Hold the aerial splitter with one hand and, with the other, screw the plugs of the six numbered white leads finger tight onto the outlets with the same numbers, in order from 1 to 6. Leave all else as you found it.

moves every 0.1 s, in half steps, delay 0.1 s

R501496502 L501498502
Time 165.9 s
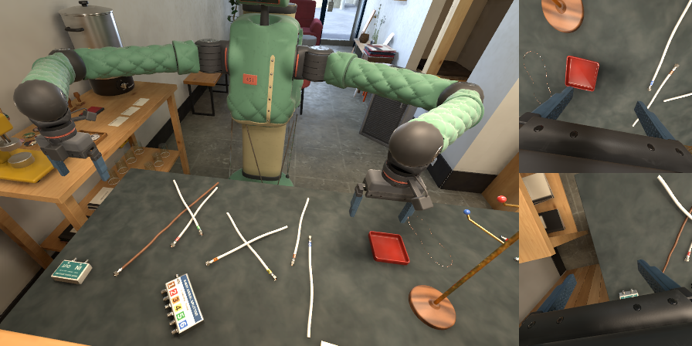C541 R384616375500600500599500488110e325577486 L578620349500600500401500512110e664580441

L499498503
R501498502 L494498502499500503500
L488500502497500505500
L479502500496500508500e491498490
L468502500493502511500e491494490
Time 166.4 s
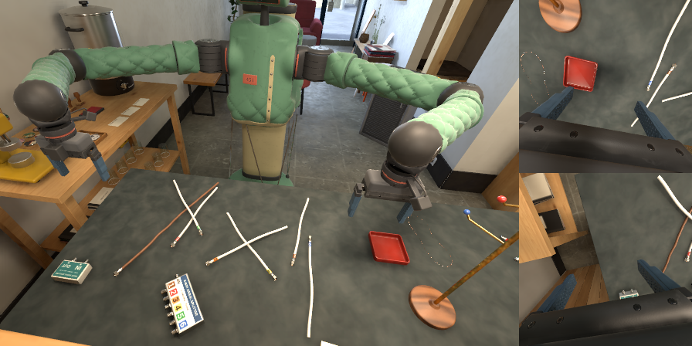C541 R384616375500600500599500488110e325578486 L576620349499600499401499512110e664580441

L460502500492502513500e491492490
L452506501491500518500e491494490
L444506501490500520500e491488492
L436504503489500525500e491488492
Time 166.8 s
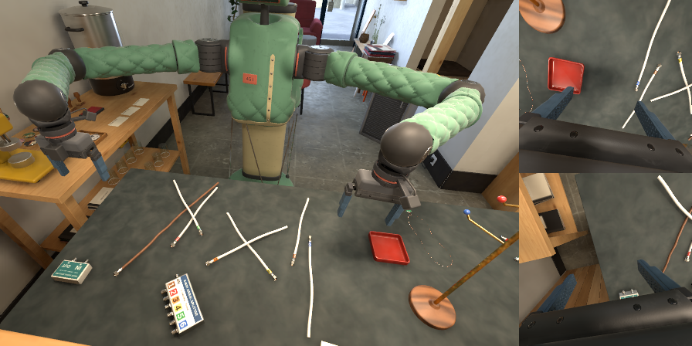C541 R384616375500600500599500488110e325577486 L569621349490599494401491513110e664578441

L430502505488500527500e494486495
L425500509488500529500e494484495
L422500512487500533500e494488495
L418496513488498535500e494488495
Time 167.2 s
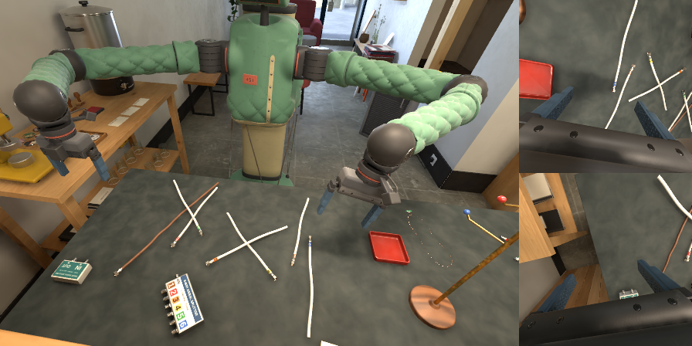C541 R384616375500600500599500488110e325578486 L555623349473595487404474515110e664574442

L419490515489496539500e497484499
L418488520492494540500e497484499
L423484522492494540500e495484497
L426480524492492542500e495486497
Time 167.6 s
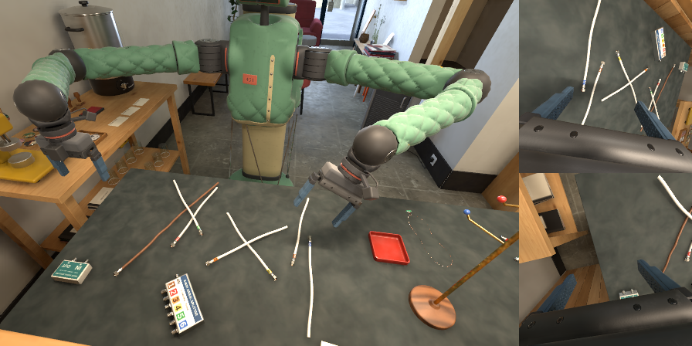C541 R384616375500600500599500488110e325577486 L538622352450584479414452515110e664570443

L432476524493492544500e498484501
L439472526495490544500e498484501
L447468525497488543500e498484501
L455466525499488542500e498486501
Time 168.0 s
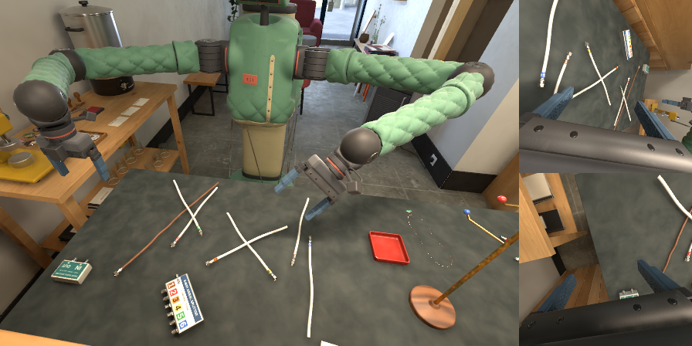C541 R384616375500600500599500488110e325577486 L523618356429565472431429513110e665565445

L463466522499486542500e498488501
L471466520498486540500e498488501
L479466519499486538500e497494499
L486464517501484535500
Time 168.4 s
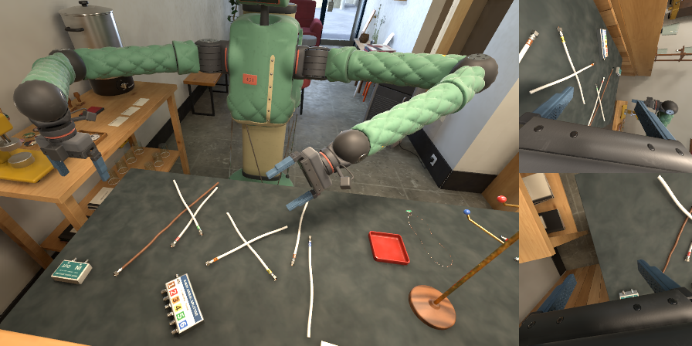C541 R384616375500600500599500488110e325578486 L515612361416541464453412508110e666560447

L493466517501484535500
L499468515500484534500
L504474513501486529500
L506474511502486527500
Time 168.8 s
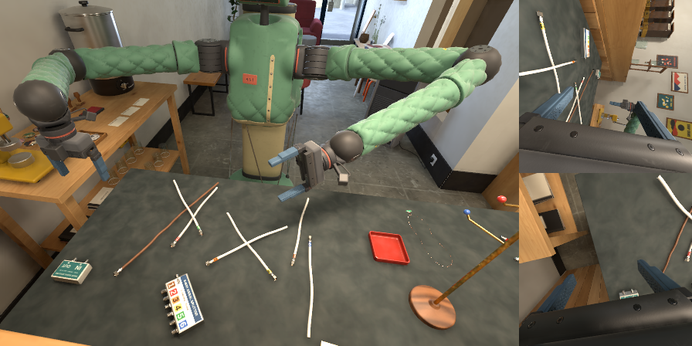C541 R384616375500600500599500488110e325577486 L514605363413520455476403503110e666555449

L509478510501488523500
L511480509500488521500e499504498
L513484507501490516500e497500497
L510484505500492515500e494498494
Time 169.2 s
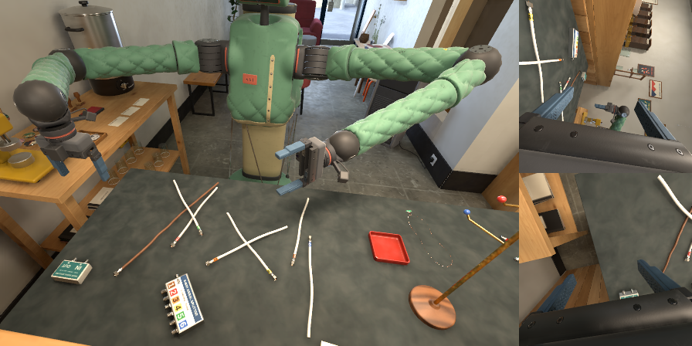C541 R384616375500600500599500488110e325578486 L516601365415507447492400500110e668555450

L508488504499494511500
L504492505500496506500
L503494503
hold
